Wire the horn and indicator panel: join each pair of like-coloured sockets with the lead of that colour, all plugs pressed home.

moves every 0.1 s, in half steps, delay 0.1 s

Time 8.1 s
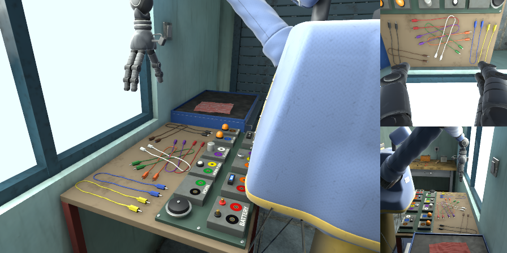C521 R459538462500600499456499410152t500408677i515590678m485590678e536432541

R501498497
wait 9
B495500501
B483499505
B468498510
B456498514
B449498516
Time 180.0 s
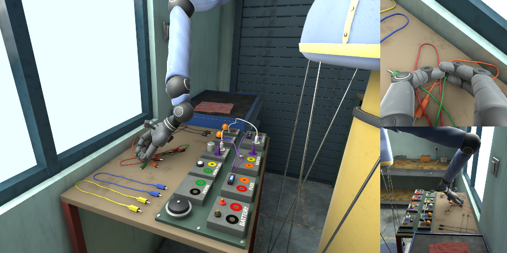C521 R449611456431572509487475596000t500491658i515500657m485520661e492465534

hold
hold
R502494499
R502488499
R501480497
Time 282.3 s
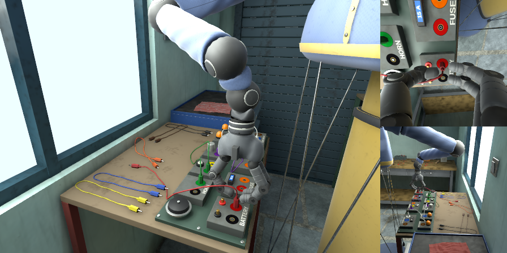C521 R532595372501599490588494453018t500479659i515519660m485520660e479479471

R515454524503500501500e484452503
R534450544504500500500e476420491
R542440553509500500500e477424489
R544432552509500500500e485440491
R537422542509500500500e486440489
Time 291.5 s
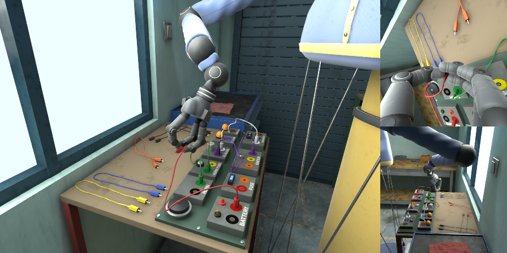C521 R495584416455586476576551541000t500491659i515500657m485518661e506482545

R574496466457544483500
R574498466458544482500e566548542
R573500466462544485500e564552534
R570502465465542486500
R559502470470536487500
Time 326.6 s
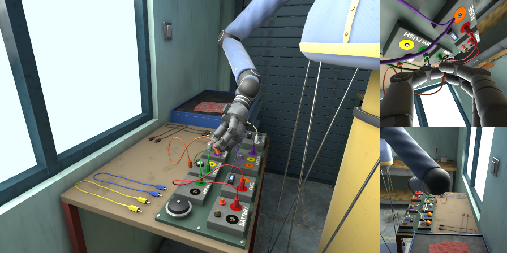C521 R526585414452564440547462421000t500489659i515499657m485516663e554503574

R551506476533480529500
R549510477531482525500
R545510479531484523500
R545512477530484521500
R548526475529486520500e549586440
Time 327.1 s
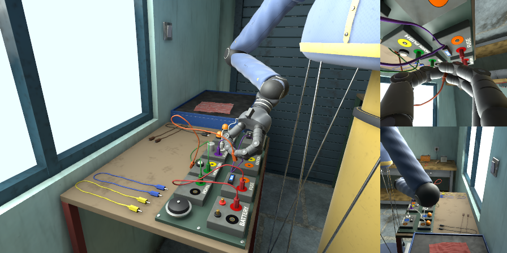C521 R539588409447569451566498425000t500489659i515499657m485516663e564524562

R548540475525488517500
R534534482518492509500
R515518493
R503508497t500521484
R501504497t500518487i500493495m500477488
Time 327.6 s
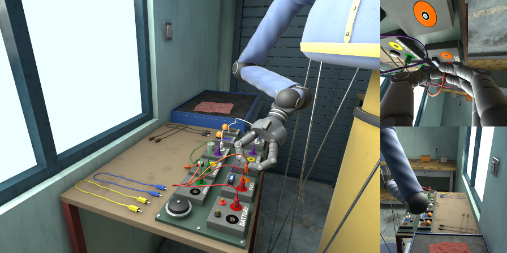C521 R546595406445571456571512431000t500489659i515499657m485516663e572536553

R501500497t500515489i500496497m500480490
Rt500512492i500499499m500483492
hold
Rm500484492
hold
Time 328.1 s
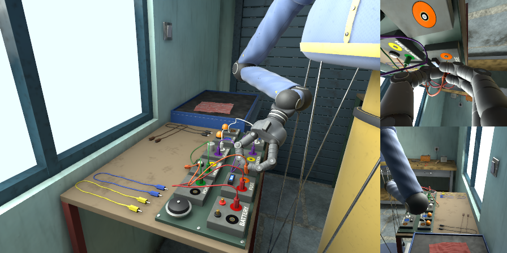C521 R546595405445571456571512430000t500489660i515500657m485516663e572536552

hold
Re488494503
Re468490497
Re452486491
Re447484489
Re448486487
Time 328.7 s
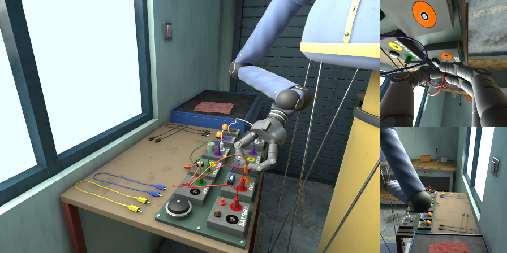C521 R546595405445571456571512430000t500489660i515500657m485516663e563535550

Re447486485
R504498498e448486482
Re447484481
Re448484478
Rt500513491i500497498m500483492e447484476
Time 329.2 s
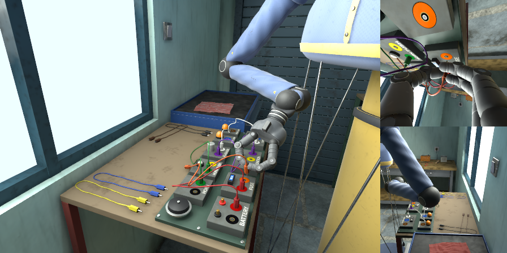C521 R546595406445571456571512430000t500489660i515500657m485516663e549532543

Re449486475
R502498499t500512492i500498499m500484493e451484474
Re466488483
hold
hold
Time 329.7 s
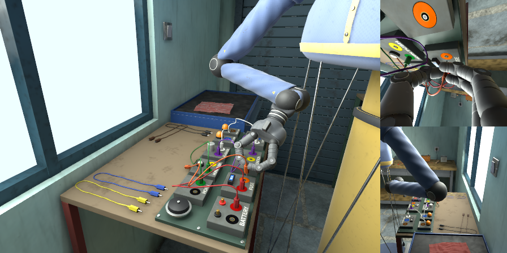C521 R546595405445571456571512430000t500489660i515500657m485516663e540530538

R504500498500500504500
R502504499493496523500
R501506502485492540500e562514538
R504502505488492532500t500514490i500496497m500483491
R506500504495496513500t500516488i500495496m500481490e523498522
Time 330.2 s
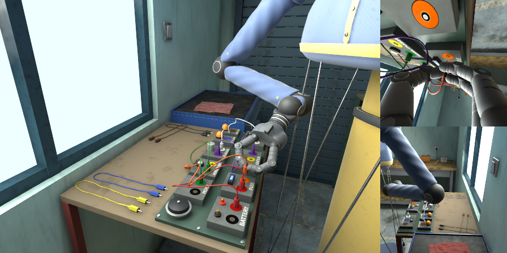C521 R545596405436559451570519432000t500489660i515500657m485516663e547533540

Rt500514491i500497498m500483491
Rt500512492i500498499m500484492
hold
hold
R502498499498500501500
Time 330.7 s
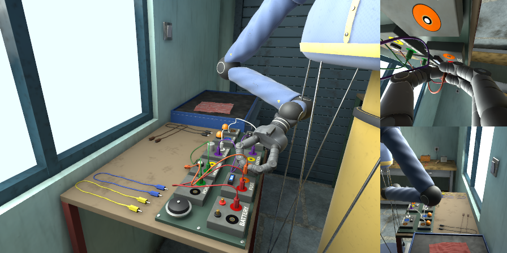C521 R546596406434555449571522433000t500489660i515500657m485516663e550533542

R502502499e509494515
R500506500e518496520
R502508499e520496519
R501506497e519496518
R503504497e519498518
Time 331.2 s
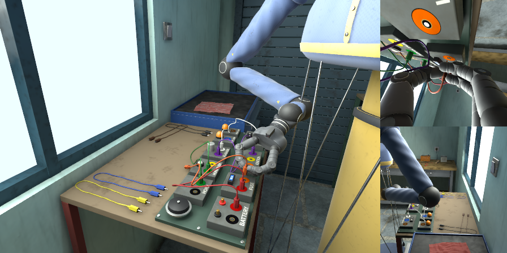C521 R545598406434554448570521432000t500489660i515500657m485516663e555533545

R501502497e517498518
R504502498e519498518
R502502499e519496518
R502502499e519496518
R502502499e519496518
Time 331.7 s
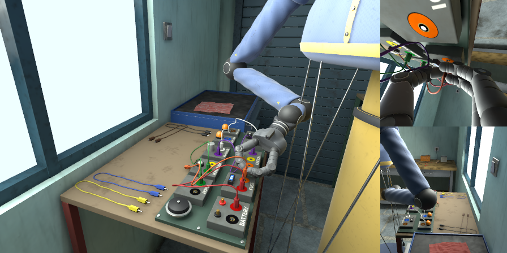C521 R545599406434554448570521432000t500489660i515500657m485516663e561534549

R504502498t500513491i500497498m500483492e520498515
R501502497t500512492i500498498m500484492e515498513
R502506499
R502506499
R501498497t500515490i500496497m500482491
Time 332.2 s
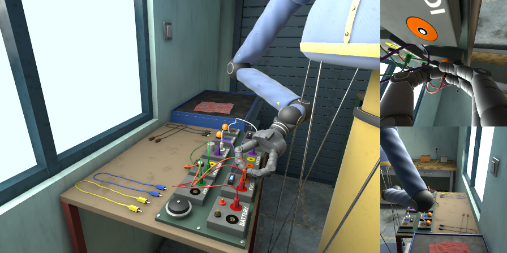C521 R545600406434554448570521432000t500489660i515500657m485515663e564535550

Rt500516488i500494496m500480489
hold
hold
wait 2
Rt500515489i500496497m500481490
R504500498505498496500t500512492i500498499m500484492
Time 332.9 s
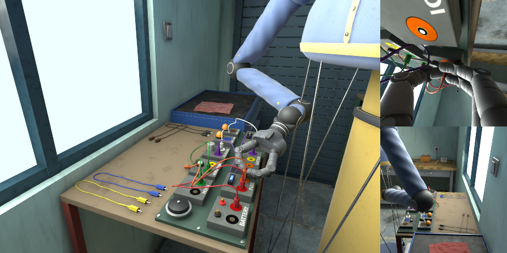C521 R545600406434554448570521432000t500489660i515500657m485516663e564535550

R504500498512498488500
R504502498514500483500t500514491i500496498m500482491
R504504498516500482500t500515490i500496497
R504504498511500486500t500514490
R501502497506500493500t500517488i500495496m500480489
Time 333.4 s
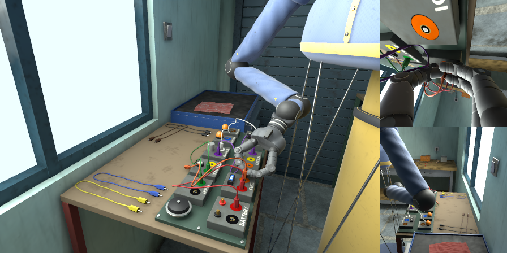C521 R546601406441566453573520435000t500489660i515500657m485515663e561534549

R502502499505500496500t500519486i500493495m500478488
R504504498505500496500t500521485i500491494m500477487
R503504497503500497500t500522483i500490493m500475486
R501504497505500496500t500523482i500489492m500474485
R504506498504500494500
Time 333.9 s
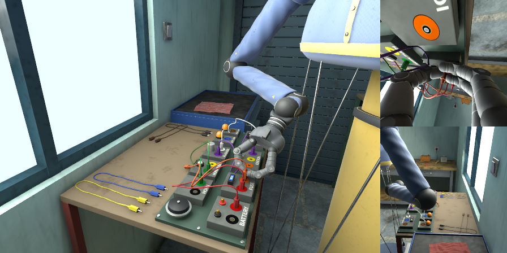C521 R546602406444571457574519436000t500489660i515499657m485516663e559533549

R504508498503498497500
R504508498503498497500
hold
hold
hold
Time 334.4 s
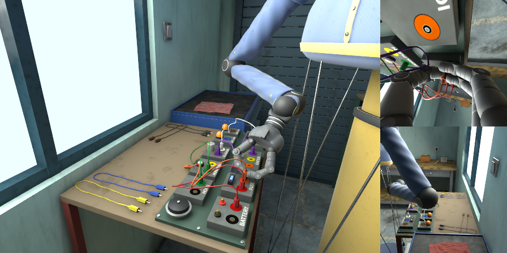C521 R546602406447573458575517436000t500489660i515499657m485516663e557532549

hold
R504502498m500476486
R504500500t500518486i500495495m500479487
R504498498t500505494i500508500m500491493
R504496498t500493498i500516502m500502496
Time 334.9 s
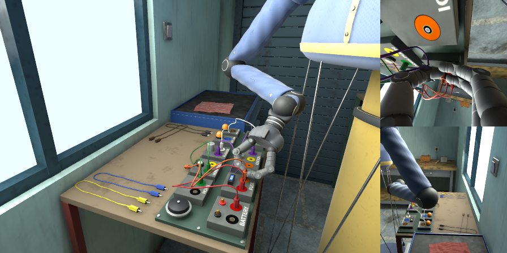C521 R546602407447574458575517436000t500489660i515500657m485516663e558532549

R503494497505498496500t500490499i500518503m500504497
R504492494510494489500t500490500i500519504m500505499
R502492495508494490500t500495501i500510502
R501494497507496492500t500499500i500503500
R501494497506496495500i500499500
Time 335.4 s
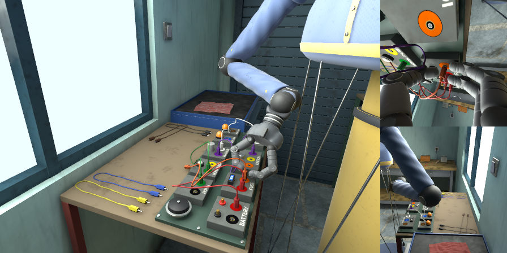C521 R546601406453579460578516440020t500478659i515521660m485520660e553530549

R503494497506496493500e467470509
R505494496504496494500m500499500e457464511
R505496496504496494500
R503496497506496493500e461462511
R504494494506496493500
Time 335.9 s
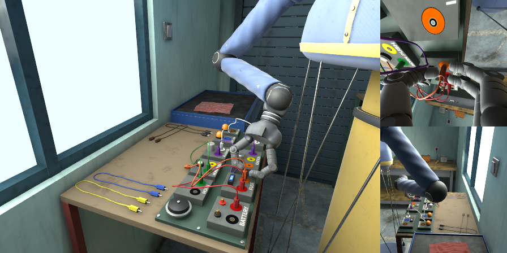C521 R546601406460584463581514444018t500479658i515520660m485519660e543523549

R506494495506494493500
R505496497506496493500
R507496497506496493500
R509496491503494492500e488482508
R507496497505496491500e488486503
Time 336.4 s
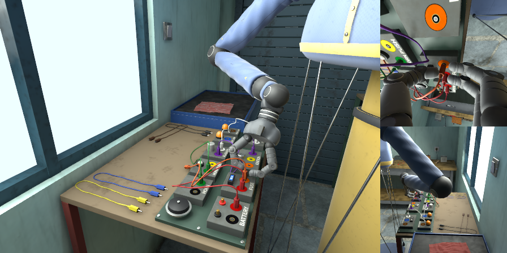C521 R546600404466587465584512448018t500479658i515520660m485519660e537518550

R503498503507496492500e493496499
R507498497506494493500
R508500494505494491500
R503498501507496492500e492522468
R500498504509496491500
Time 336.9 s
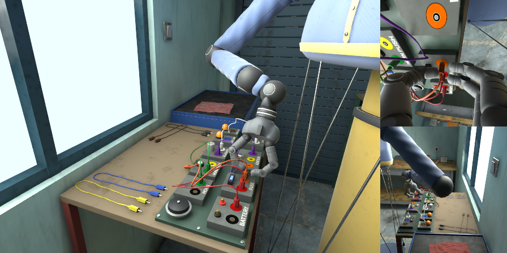C521 R546599405472591469587510452018t500479658i515520660m485519660e536520545

R502500499507496492500
R501500497507496492500
R500498500509498491500e466506454
R500498500510498493500
R500498496508496494500
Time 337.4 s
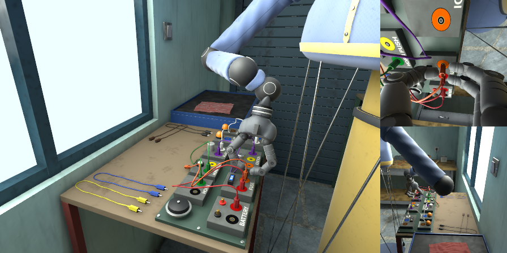C521 R546599405479594473589507455018t500479658i515520660m485519660e528523534

R500496496507496492500
R501496497507496492500
R501496497508496494500e473496471
R503496497507496492500
R503496497507496492500
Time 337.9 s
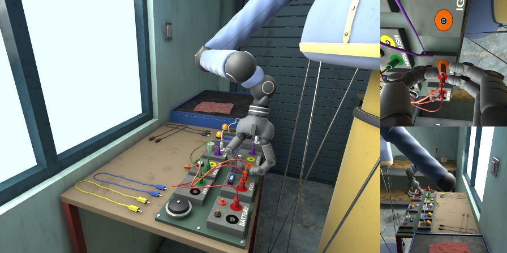C521 R546598405487597478591503459018t500479658i515520660m485519660e521521526

R502494495510494489500e446466459
R501492493515492484500e417442444
R497490495518490483500e414434438
R497490495517490483500e429440447
R501492497510494489500e461462472
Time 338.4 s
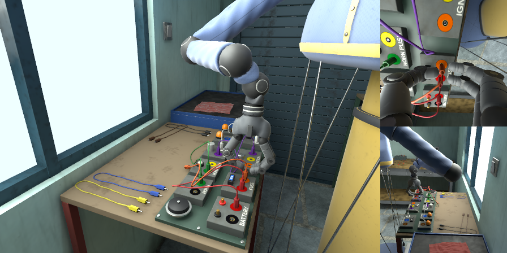C521 R546597404500599489594496466018t500479658i515520660m485519660e503509511

hold
hold
R502498499
hold
hold
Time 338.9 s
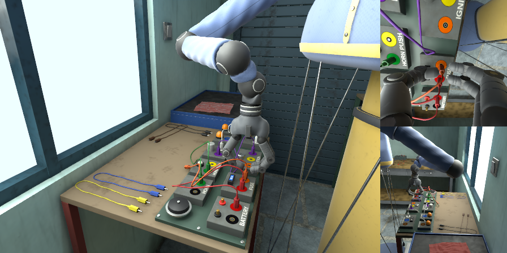C521 R546596404503600491594494467018t500479658i515520660m485519660e501507510

hold
hold
R503498492500498500500e492488497
R506496489e484480490
R504498489e484480494
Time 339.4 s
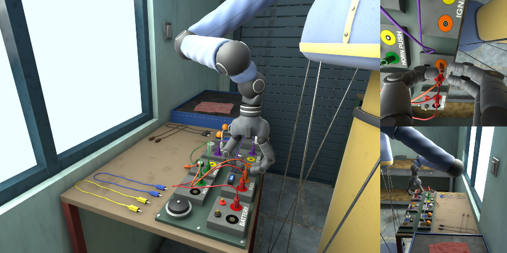C521 R546596403503600491594495468018t500479658i515520660m485519660e499505508

R505504496e488482499
R504506498e490482502
R504508498e491482504
R502508499e491484504
R502510499e491484504
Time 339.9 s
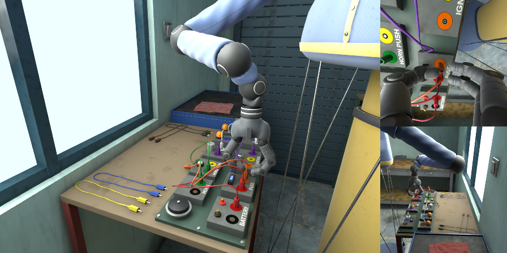C521 R546598403503600491594495467018t500479658i515520660m485519660e495500506

R501506497t500500501e490482502
R501506497e490480502
R502504499e490480502
R502502499e488480503
Rt500501500e494488505
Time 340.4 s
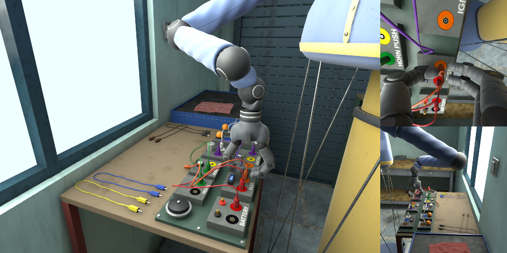C521 R546600403503600491594494467018t500478659i515520660m485519660e492495504

hold
R504498498
hold
R502496499t500501499
R500486500e484470499
R498476501e471448489
R501476497501500497500e479458492
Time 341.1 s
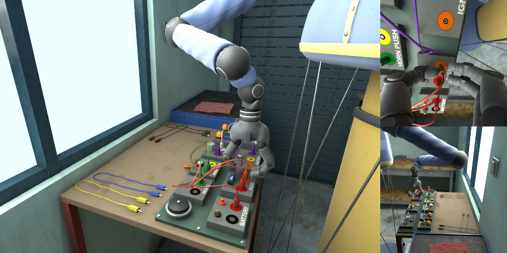C521 R546599403503600491594494468018t500479659i515520660m485519660e490492503

R505484497e492482497
R509494496e498496501
R510502498
R507508497
R504512498
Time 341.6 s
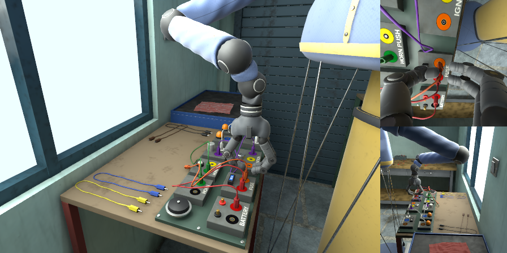C521 R547596403504600491594493468017t500479658i515520660m485519660e487488500

R502510499t500499501
R502512499
R501512497
R503514497t500497505
R504514498t500496506
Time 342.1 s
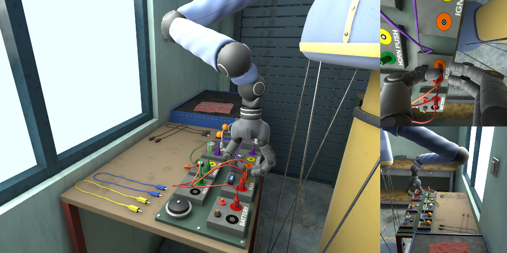C521 R547598403504600491594494468015t500482655i515520660m485519660e487488500

R504514498t500495507
Rt500494508
Rt500493509
Rt500492509
Rt500491510
Rt500490511
R504518498
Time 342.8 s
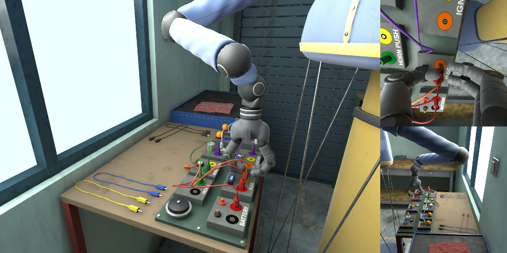C521 R546598403503600491594494468015t500482654i515520660m485519660e487489500

R502522499500502500500t500489511
R502524499t500488512
R504522498t500487513
Rt500488512
Rt500487512
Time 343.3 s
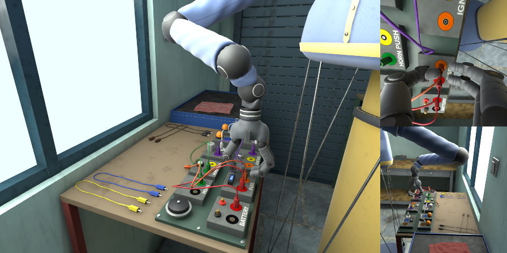C521 R546599403503600491594495467016t500481656i515520660m485519660e488489500

Rt500487512
Rt500486512
R505518497
R502508499
R500498500
R498500501t500486510
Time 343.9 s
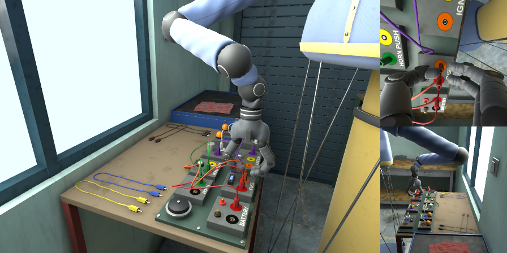C521 R546598403503600491594494467017t500480660i515520660m485519660e487488500

hold
Rt500505495
R502496499498500501500t500511491
Rt500510492
hold
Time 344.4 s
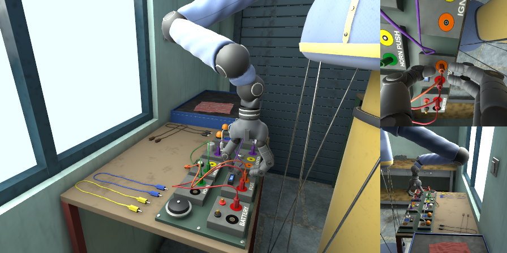C521 R546599404503600491594494467023t500474663i515520660m485519660e488489502

R503498497
R498490496
R495478498503500501500
R495468498e483470492
R501460502e474446486
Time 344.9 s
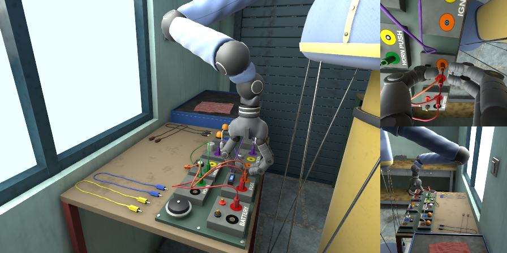C521 R545595403503600491594495467018t500478659i515520660m485519660e486485500

R522454519503500501500e469436481
R544450533504500500500e478450477
R556442540507500501500
R556434540507500501500
R546422534509498500500
